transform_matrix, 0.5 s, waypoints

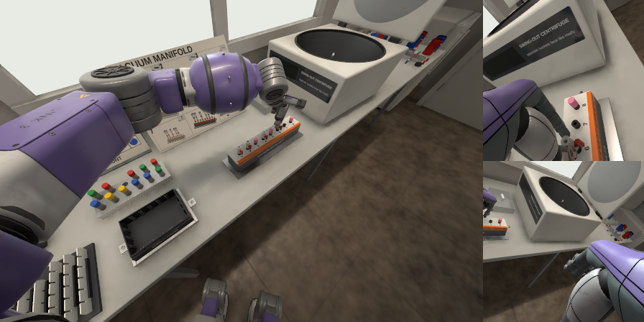R 358 -352 1114, 0 0 -100, 100 0 0, 96, tips 15 -12 123, 21 106 124, 4 106 125, -13 107 122. L 638 -24 859, 0 -2 -100, -95 30 -1, 5, tips 15 -31 124, 16 -57 126, 6 -44 71, -10 -40 63. Base. Head 12 54. Camera 174 15 1245, 57 12 -81, 21 -98 0
right matrix: 0.001 1.000 0.000 0.358 1.000 -0.001 0.000 -0.352 0.000 0.000 -1.000 1.114; gripper: 0.096; thumb: 0.015 -0.012 0.123; index: 0.021 0.106 0.124; middle: 0.004 0.106 0.125; ring: -0.013 0.107 0.122
left matrix: -0.302 -0.953 0.002 0.638 -0.953 0.302 -0.016 -0.024 0.014 -0.007 -1.000 0.859; gripper: 0.005; thumb: 0.015 -0.031 0.124; index: 0.016 -0.057 0.126; middle: 0.006 -0.044 0.071; ring: -0.010 -0.040 0.063
base: 0.000 0.000 0.000
head: 0.208 0.948

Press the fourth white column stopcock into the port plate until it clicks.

left gripper: 0.014; thumb: 0.015 -0.026 0.124; index: 0.015 -0.066 0.126; middle: 0.006 -0.044 0.072; ring: -0.010 -0.040 0.065
head: 0.211 0.947
